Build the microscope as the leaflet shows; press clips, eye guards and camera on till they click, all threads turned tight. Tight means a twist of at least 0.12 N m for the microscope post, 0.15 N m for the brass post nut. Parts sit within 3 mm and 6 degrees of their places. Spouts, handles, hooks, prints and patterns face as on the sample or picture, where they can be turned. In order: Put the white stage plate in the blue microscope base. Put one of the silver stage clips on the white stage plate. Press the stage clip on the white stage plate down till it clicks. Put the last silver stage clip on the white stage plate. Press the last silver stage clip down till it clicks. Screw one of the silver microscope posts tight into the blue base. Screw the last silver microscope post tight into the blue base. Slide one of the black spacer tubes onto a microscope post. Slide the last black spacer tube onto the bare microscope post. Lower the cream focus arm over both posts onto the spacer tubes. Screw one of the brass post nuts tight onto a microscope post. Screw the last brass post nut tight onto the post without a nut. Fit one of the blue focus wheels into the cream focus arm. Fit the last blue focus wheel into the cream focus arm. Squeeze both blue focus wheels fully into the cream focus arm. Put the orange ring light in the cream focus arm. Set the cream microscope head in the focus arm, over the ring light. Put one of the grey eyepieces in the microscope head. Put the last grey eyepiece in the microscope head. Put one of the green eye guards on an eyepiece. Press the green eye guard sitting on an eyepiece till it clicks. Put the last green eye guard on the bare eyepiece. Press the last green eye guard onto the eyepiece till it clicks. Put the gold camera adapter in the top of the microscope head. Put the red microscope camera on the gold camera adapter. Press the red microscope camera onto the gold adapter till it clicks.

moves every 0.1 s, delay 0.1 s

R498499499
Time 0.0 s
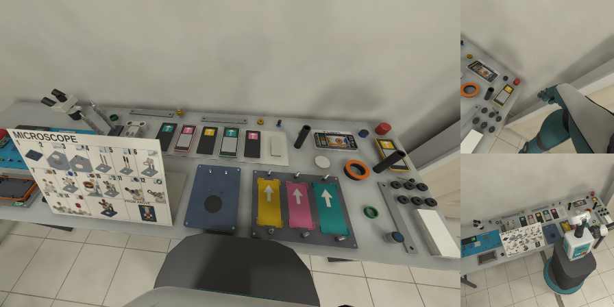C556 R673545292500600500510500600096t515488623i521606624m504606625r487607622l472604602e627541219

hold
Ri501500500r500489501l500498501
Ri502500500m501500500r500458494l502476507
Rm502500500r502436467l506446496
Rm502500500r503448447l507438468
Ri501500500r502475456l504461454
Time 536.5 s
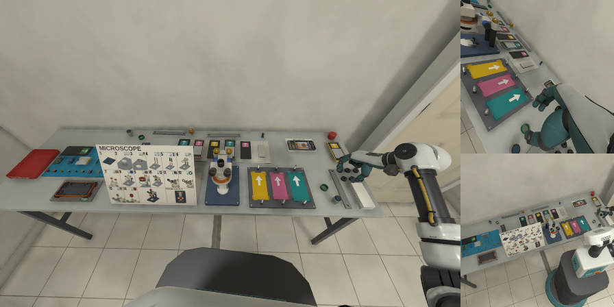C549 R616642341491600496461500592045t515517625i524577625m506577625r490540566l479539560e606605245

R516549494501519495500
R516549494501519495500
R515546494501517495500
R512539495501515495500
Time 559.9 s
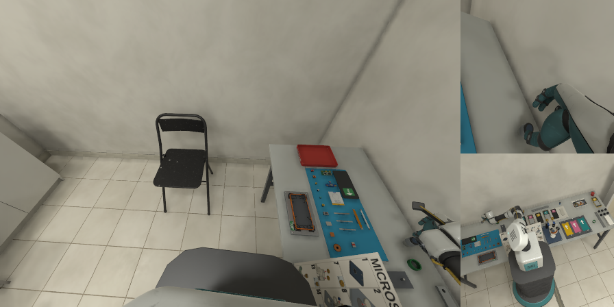C549 R680668295504600501586496551045t515517625i524577626m507577625r490541566l479539559e615594218

R513516481499508503500
R506507490
R501502496
R499498500500500500500
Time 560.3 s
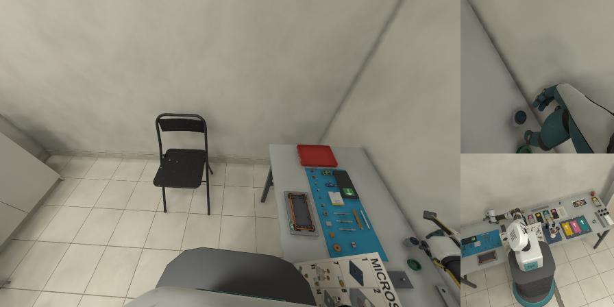C549 R685674288500600500590500543045t515517625i524577626m507577625r490541566l479539559e613597219

R499498500
hold
hold
hold
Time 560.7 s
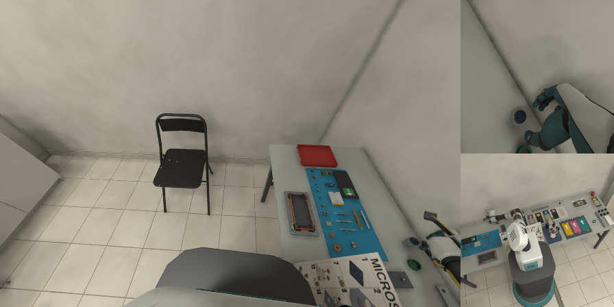C549 R685674288500600500590500543045t515517625i524577626m507577625r490541566l479539559e613597219

hold
R499497501
hold
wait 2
R495504507
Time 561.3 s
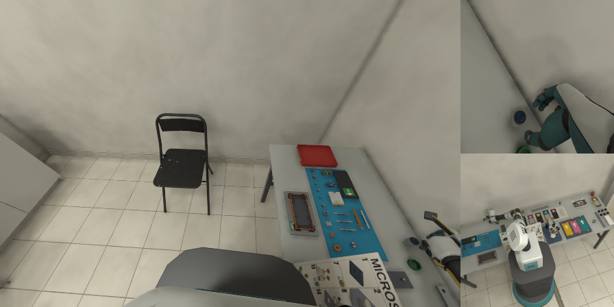C549 R685674288500600500590500543045t515517625i524577626m507577625r490541566l479539559e613597219

R493510514
R493517514
R495519508
R497519503
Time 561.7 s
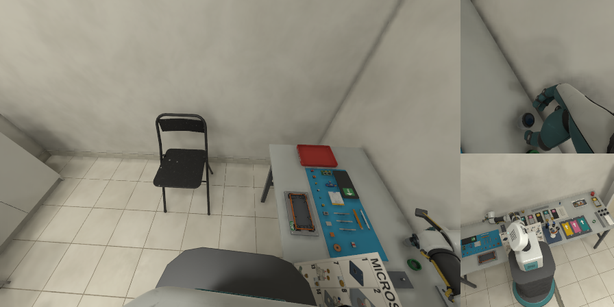C549 R684679292500600500590500543045t515517625i524577626m507577625r490541566l479539559e610602224

R498516501
R498509500
R498503499
hold
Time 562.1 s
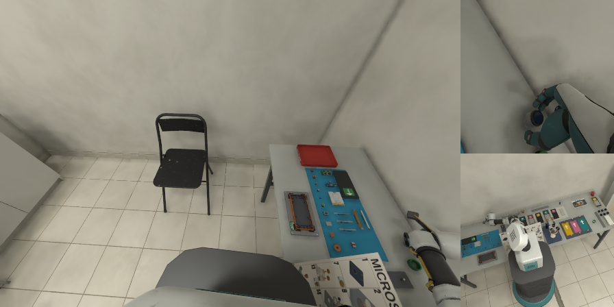C549 R683685293500600500590500544045t515517625i524577626m507577625r490541566l479539559e606607230

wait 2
Rt500506500i500495500m500495500
hold
Rt500506500i500495500m500495500
Rt500505500i500494500m500495500
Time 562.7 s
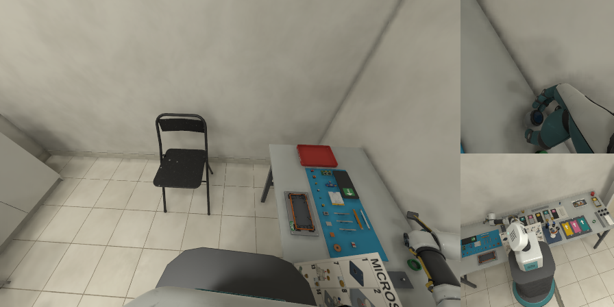C549 R683685293500600500590500544038t515521625i524573626m507574625r490541566l479539559e606607230

Rt499505500i500495500m500495500
Rt499505500i500494500m500495500
Rt500506500i500494500m500495500
Rt500503499i500498500m500499500
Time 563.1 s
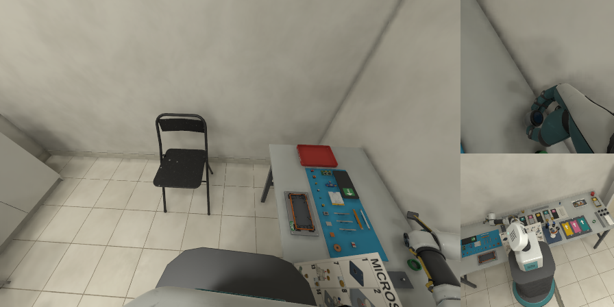C549 R683685293500600500590500543027t515525625i524567626m507568625r490541566l479539559e606607230

Rt501508498i500498499m499498499r500500498l500500499
Ri499498499r500500497l500500497
Rt501510498i499495499m500496499
Rm500495499r500500497
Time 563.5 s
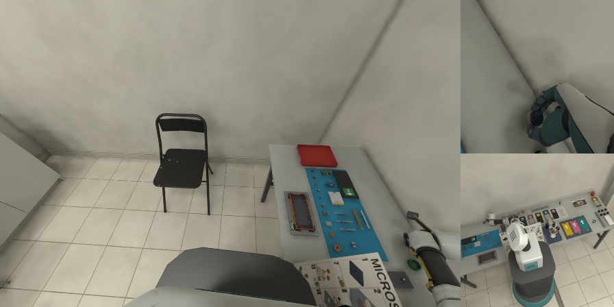C549 R683685292500600500590500543026t515527625i524567626m506568625r490541564l478539557e606607230

Rt501508498r500500497l501501498
hold
Rr500500497l501501498
R499497500
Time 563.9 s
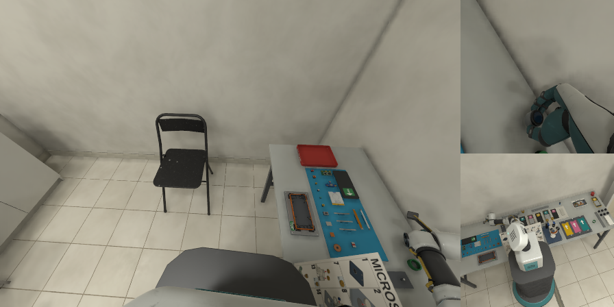C549 R683685293500600500590500543025t515526625i524567626m506567626r490541560l479540555e606607230

R499492500r500501498l500501498
R499485500
R499473500
R497463501501501499500
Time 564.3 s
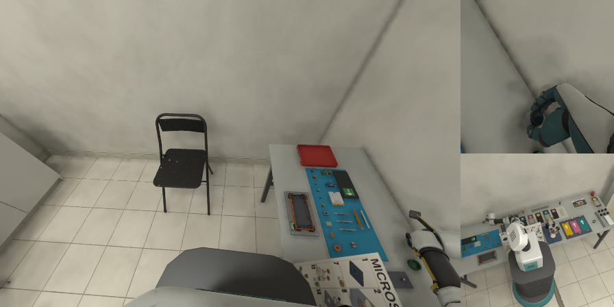C549 R684681292500600500590500543025t515526625i524567626m506567626r490541559l479541553e608605226

R495454507504504497500
R491451514507508494500
R488450520510511492500
R486451522511513491500
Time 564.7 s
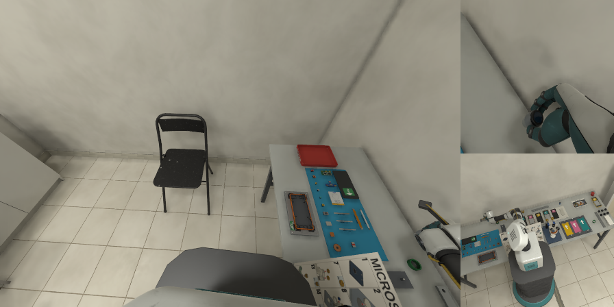C549 R682666296506600506593493537025t515526625i524567626m506567626r490541559l479541553e614596219

R486451523512514491500
R486451524512514491500
R487451524513514491500
R487451524513514491500
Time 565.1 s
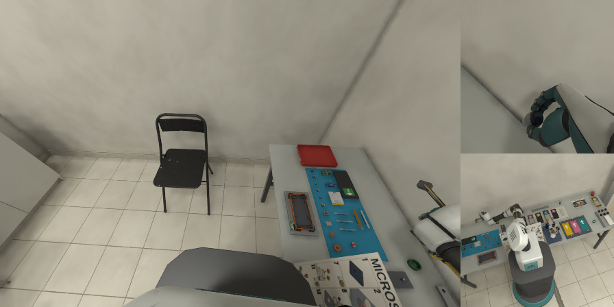C549 R677645307522595521596475515025t515526625i524567626m506567626r490541559l479541553e618587217

R487452523512514491500
R486452523512514491500
R486452524512514491500
R486453524512514491500
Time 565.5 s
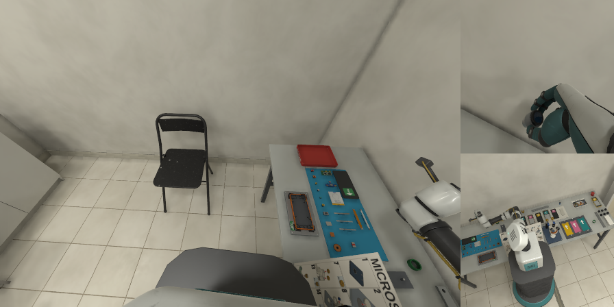C549 R674629315536589529593464495025t515526625i524566626m506567626r490541559l479541553e616592221

R487456523511513491500
R489461521510511492500
R491469516507509493500
R494477511505507495500
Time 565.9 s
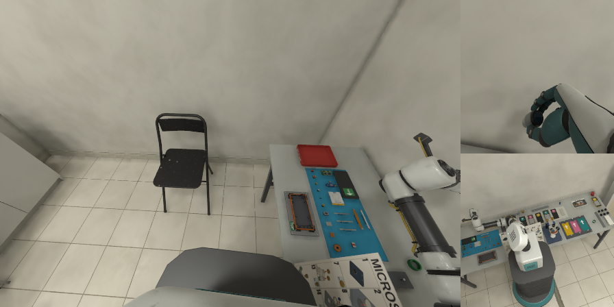C549 R670612324551579534586456473025t515526625i524566626m506567626r490541559l479541553e606607238

R496487506503504497500
hold
hold
hold
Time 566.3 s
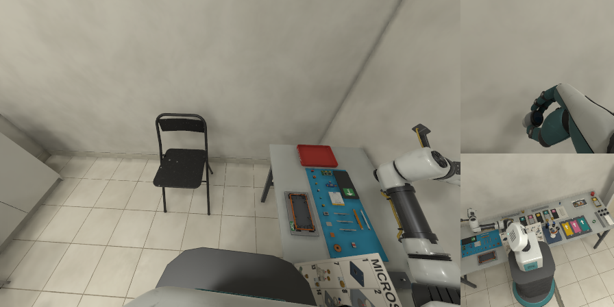C549 R669609325554577534584455469025t515526625i524566626m506567626r490541559l479541553e604609242

hold
hold
B497502497
B493506491
B487512484
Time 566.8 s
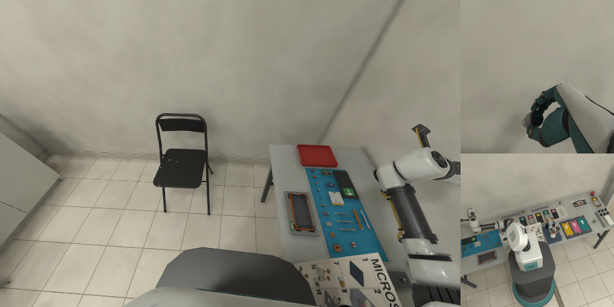C549 R669609325554577534584455469025t515526625i524566626m506567626r490541559l479541553e603609242

Rt500508498r500501499 B482516477
B477521471
B472525464
B468530459
